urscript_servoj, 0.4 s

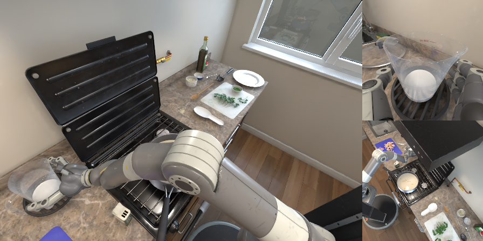R joints 28 52 -4 92 130 48 -78, 831 -330 996, 95 -10 -31, -11 -99 1, 135, tips 0 -80 175, 30 77 178, 0 78 178, -30 77 178. Torso joints 781. Camera 425 13 1668, -16 -68 -71, -99 14 9
servoj([0.4883, 0.9026, -0.0634, 1.6074, 2.2710, 0.8449, -1.3684])
rq_move(30)
set_thumb([0.000, -0.080, 0.175])
set_index([0.030, 0.077, 0.178])
set_middle([0.000, 0.078, 0.178])
set_ring([-0.030, 0.077, 0.178])
set_torso([0.781])

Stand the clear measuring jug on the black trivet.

servoj([0.5088, 0.8691, -0.0530, 1.6765, 2.2658, 0.8807, -1.4098])
set_thumb([0.000, -0.080, 0.176])
set_index([0.030, 0.078, 0.178])
set_ring([-0.030, 0.078, 0.178])
